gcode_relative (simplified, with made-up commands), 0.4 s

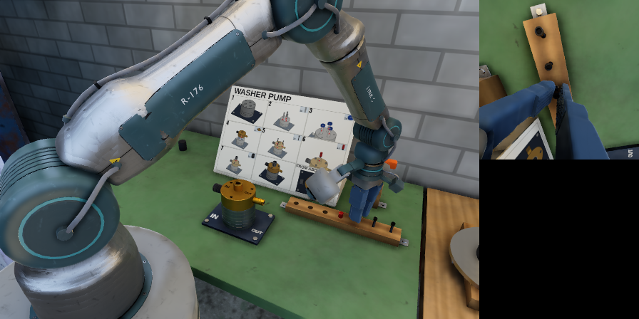R 544 -344 45, 0 0 -100, -85 53 0, 9. Base. Camera -146 -342 601, 77 37 -52, 43 -90 -2

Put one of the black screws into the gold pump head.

G91 G1 X-5.3 Y21.5 Z57.4 A0.1 B0.2 C0.0 S6.0
